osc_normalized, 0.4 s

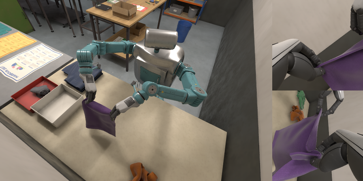R 722 -107 1101, 44 -9 -89, 40 91 11, 2, tips 17 41 123, 20 58 125, 4 59 125. L 722 72 1107, 44 -29 -85, -85 15 -50, 0, tips 16 -41 123, 20 -56 125, 5 -55 124. Base. Camera 923 282 1684, -55 -29 -79, -54 84 7

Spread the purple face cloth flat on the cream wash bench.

[0.000, 0.000, 0.000, 0.000, 0.000, 0.000, 1.00, 0.000, 0.000, 0.000, 0.000, 0.000, 0.000, 0.000, 0.000, 0.000, 0.002, 0.003, -0.001, 0.000, 0.000, 0.000, 1.00, 0.000, 0.000, 0.000, 0.000, 0.000, 0.000, 0.000, 0.000, 0.000, 0.000, 0.000, 0.000]
